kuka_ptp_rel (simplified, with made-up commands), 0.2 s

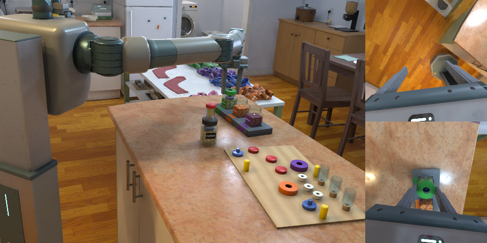R joints 90 39 -92 51 -89 89 -26, 763 -447 108, -1 0 -100, 61 -79 -1, 60. L joints -27 130 40 123 123 -77 52, 458 312 306, 0 0 -100, 0 -100 0, 128. Torso joints 763. Base. Camera -928 -935 668, 85 36 -39, 41 -91 5

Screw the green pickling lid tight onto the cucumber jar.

R: PTP_REL {A1 -0.06, A2 0.30, A3 0.13, A4 0.67, A5 -0.26, A6 -0.27, A7 22.55}
R: GRIP(50.0)
